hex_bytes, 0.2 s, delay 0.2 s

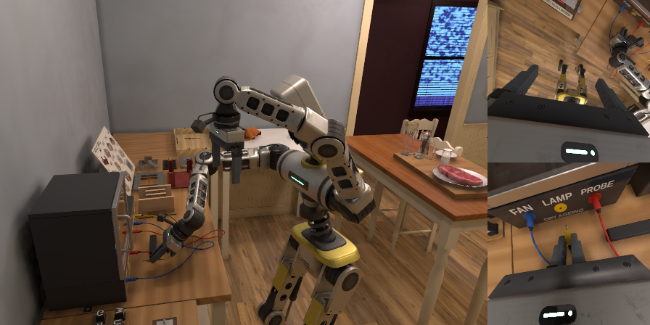R -298 800 1054, -69 71 -13, -19 -1 98, 11. L -36 367 856, 0 100 0, -46 0 89, 110. Base. Camera 858, 1 37 93, 100 -3 0

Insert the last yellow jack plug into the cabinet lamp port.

82B80284D8017F87F3FEF800800800800800800000800800800
